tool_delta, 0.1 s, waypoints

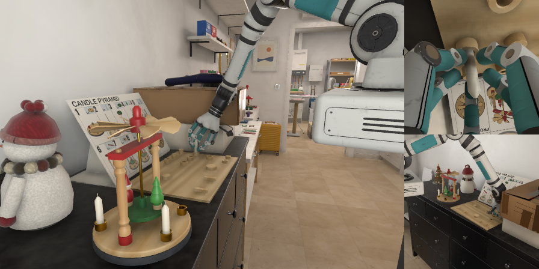R -23 278 1025, -48 88 1, -84 -46 -29, 28, tips 0 -22 146, 21 -7 147, 13 18 146, -13 18 147, -21 -7 147. Base. Camera 1291, 0 22 98, 100 0 0

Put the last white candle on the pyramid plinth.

R500500499500500499491t500505500i495501500m497497500r503496500l505501500 B499500500
